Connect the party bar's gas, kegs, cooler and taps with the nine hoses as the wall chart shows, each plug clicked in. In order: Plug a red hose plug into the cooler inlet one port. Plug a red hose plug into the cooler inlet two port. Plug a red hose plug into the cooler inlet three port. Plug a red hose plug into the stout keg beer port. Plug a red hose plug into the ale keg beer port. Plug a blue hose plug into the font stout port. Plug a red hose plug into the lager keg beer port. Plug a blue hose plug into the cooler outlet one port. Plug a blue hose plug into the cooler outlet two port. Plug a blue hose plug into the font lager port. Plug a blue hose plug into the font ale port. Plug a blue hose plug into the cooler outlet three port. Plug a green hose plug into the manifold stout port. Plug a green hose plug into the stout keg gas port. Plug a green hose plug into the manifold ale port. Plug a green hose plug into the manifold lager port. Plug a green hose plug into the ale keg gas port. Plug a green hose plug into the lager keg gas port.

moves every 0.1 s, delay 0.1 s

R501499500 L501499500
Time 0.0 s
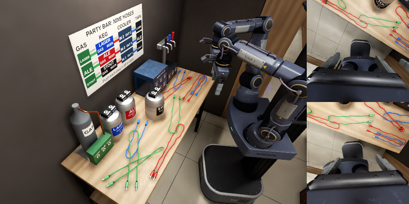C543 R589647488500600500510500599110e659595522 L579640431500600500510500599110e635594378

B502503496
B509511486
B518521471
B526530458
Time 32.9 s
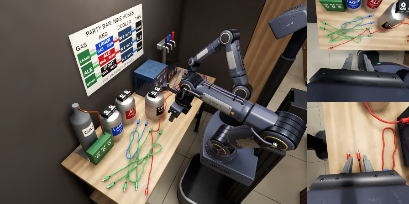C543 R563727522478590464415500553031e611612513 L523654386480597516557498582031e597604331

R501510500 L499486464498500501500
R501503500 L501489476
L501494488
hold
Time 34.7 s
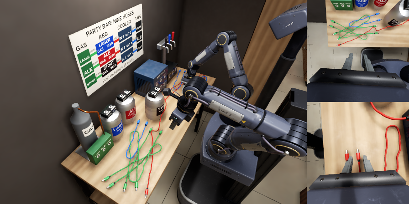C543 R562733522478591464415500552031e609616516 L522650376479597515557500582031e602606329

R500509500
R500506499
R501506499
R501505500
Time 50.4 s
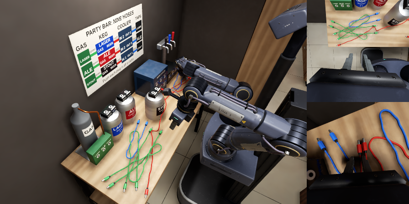C543 R574740589531591529568500427024e562658500 L523649375479597515557500582031e602606328

R497500504
R496499505
R496499505
R497500504
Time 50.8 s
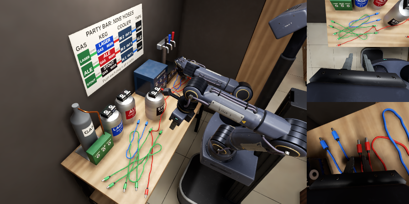C543 R572740591531591529568500427024e563660501 L523650375479597515557500582031e602606328

R499500503
R502499500
R505499498
R506499497
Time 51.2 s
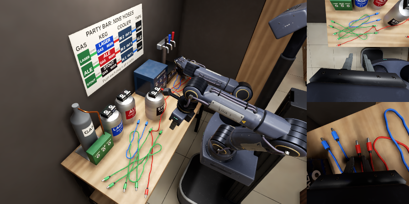C543 R572740592531591529568500427024e563660502 L523650375479597515557500582031e602606328

R506499497
R506499499e499501498
R506500502
R505500504
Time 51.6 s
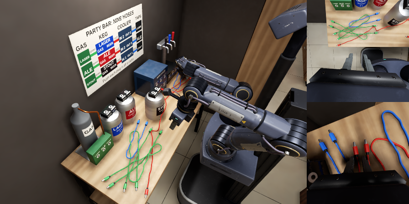C543 R574740591531591529568500427024e563660501 L523650375479597515557500582031e602606328

R505499504
R506499504
R506499504
R506499504
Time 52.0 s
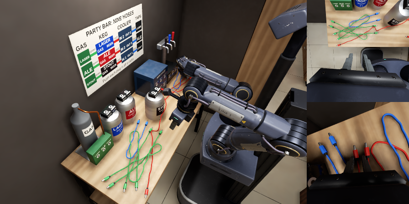C543 R577740593531591529568500427024e564660503 L523649375479597515557500582031e602606328

R505500504
hold
hold
R501499499
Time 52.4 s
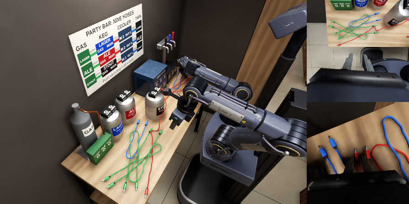C543 R578740595531591529568500427024e564660504 L523649376479597515557500582031e602606328

R501499499500500500476
hold
hold
R501499500
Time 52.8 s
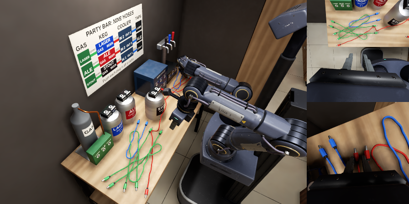C543 R578740595531591529568500427024e564660504 L523649375479597515557500582031e602606328

hold
hold
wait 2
R500489500
R501478499500499500500
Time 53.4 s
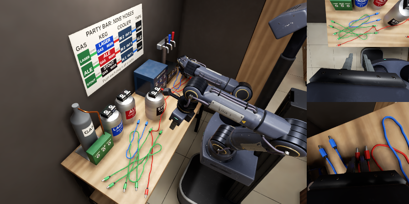C543 R578740595531591529568500427014e564660504 L523649375479597515557500582031e602606328

R502469498501497500500
R503464495501494500500
R506459486500489500500e501464479
R509455477500485500500e503455470
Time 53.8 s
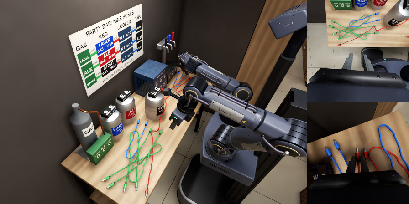C543 R578729594530590531572500430014e565651501 L523649376479597515557500582031e602607328

R510456469500484500500e508451464
R509461465500484500500e513452461
R506464461501483501500e517453458
R503467459501482500500
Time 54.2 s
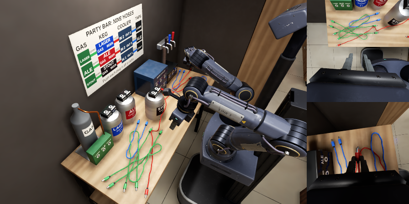C543 R582709580519590538588501452014e571625482 L523650375479597515557500582031e602606328

R499472458500481500500
R495478459500482500500
R491482461500482500500
R487487462500482500500
